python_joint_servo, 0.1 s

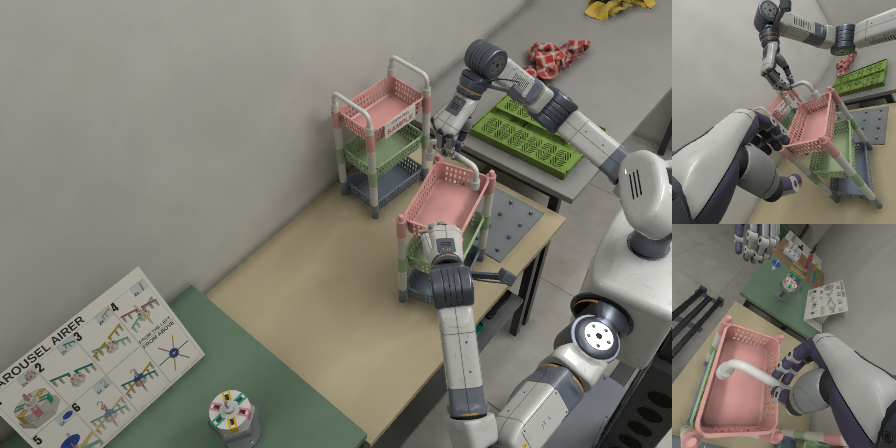R joints 98 20 -47 81 99 -101 -8, 512 -36 461, 0 0 -100, 24 97 0, 7, tips 15 34 124, 24 56 126, 6 56 125, -10 42 56, -22 42 51. L joints 105 84 -59 123 127 -65 -5, 383 224 450, 23 -35 -91, -51 75 -42, 42, tips 15 -18 124, 21 -75 125, 4 -75 125, -13 -76 121, -28 -78 109. Torso joints 588. Base. Camera 38 945 1508, 43 -48 -77, -81 -58 -9
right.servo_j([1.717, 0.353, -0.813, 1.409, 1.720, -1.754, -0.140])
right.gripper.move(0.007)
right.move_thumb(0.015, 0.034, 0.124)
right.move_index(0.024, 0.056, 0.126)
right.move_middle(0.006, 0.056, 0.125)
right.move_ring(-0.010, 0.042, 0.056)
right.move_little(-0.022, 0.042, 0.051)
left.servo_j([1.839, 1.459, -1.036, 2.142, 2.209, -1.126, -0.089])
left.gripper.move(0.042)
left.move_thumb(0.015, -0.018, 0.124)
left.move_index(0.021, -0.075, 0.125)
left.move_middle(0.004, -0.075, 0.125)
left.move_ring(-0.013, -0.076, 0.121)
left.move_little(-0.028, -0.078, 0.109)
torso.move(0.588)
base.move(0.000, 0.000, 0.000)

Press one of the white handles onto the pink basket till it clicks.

right.servo_j([1.735, 0.220, -0.835, 1.323, 1.740, -1.734, -0.224])
right.gripper.move(0.000)
right.move_thumb(0.018, 0.048, 0.119)
right.move_index(0.022, 0.048, 0.123)
right.move_middle(0.006, 0.051, 0.122)
right.move_ring(-0.010, 0.043, 0.056)
right.move_little(-0.021, 0.041, 0.052)
left.servo_j([1.838, 1.460, -1.036, 2.143, 2.210, -1.124, -0.091])
left.move_index(0.021, -0.076, 0.126)
left.move_ring(-0.013, -0.076, 0.122)
left.move_little(-0.027, -0.077, 0.109)
